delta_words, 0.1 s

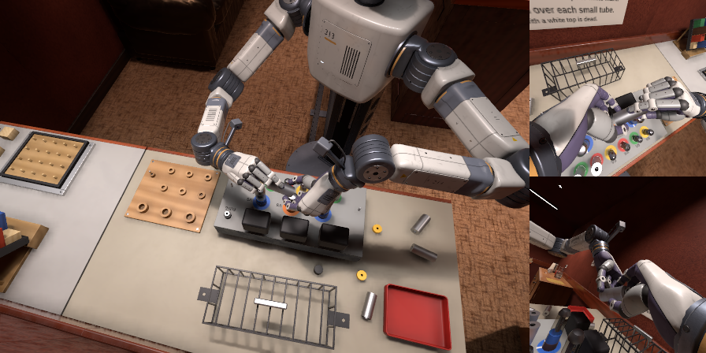R 4 603 301, 78 45 -44, 27 -87 -41, 11, tips 15 28 124, 16 65 125, 7 44 67, -10 40 60, -21 40 54. L 35 612 288, -51 69 52, 38 -36 85, 16, tips 16 -25 124, 15 -67 125, 7 -46 63, -10 -42 56, -22 -42 51. Base. Camera 854, -4 88 47, 100 4 0

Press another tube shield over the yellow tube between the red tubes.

R right 0 close 11t501511497i501489497m500500498r500501498l500500499 L right 0 open 8t500505500i500493500m500502507r500503503l501502505 B500500500
